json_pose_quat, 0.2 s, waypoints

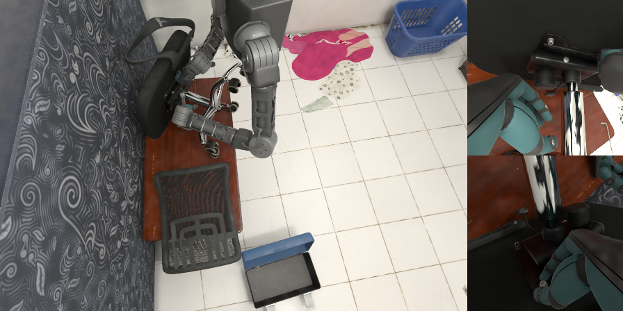R 293 -105 689, 28 -85 -44, 50 52 -69, 3, tips 15 34 125, 16 60 126, 6 44 74, -10 40 66. L 287 93 667, -69 -38 -62, -73 42 55, 22, tips 15 -29 124, 21 -66 126, 4 -66 125, -12 -66 122. Base. Camera 322 795 1839, -12 -32 -94, -95 32 1
{"right": {"position": [0.293, -0.105, 0.689], "rotation": [0.256, 0.159, 0.834, -0.462], "gripper": 0.003, "thumb": [0.015, 0.034, 0.125], "index": [0.016, 0.060, 0.126], "middle": [0.006, 0.044, 0.074], "ring": [-0.010, 0.040, 0.066]}, "left": {"position": [0.287, 0.093, 0.667], "rotation": [0.431, 0.536, -0.723, -0.058], "gripper": 0.022, "thumb": [0.015, -0.029, 0.124], "index": [0.021, -0.066, 0.126], "middle": [0.004, -0.066, 0.125], "ring": [-0.012, -0.066, 0.122]}, "base": [0.000, 0.000, 0.000]}

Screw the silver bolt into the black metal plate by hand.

{"right": {"rotation": [0.259, 0.163, 0.836, -0.455], "gripper": 0.001, "thumb": [0.015, 0.039, 0.124], "index": [0.015, 0.060, 0.126]}, "left": {"position": [0.288, 0.093, 0.667], "thumb": [0.015, -0.028, 0.124], "middle": [0.004, -0.066, 0.124]}}
